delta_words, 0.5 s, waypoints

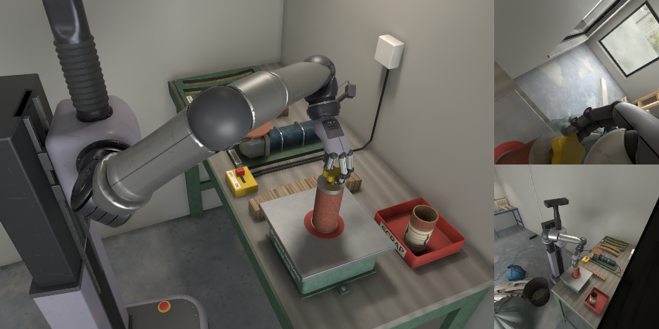R 179 537 622, 0 100 -1, 33 -1 -94, 30, tips 7 17 104, 22 59 105, 7 62 105, -9 36 47. Base. Camera 803, 0 64 77, 100 0 0

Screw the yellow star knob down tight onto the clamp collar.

R left 2 near 1 cw 12 close 14t517526492i496490497m498486495r500500500 B500500500
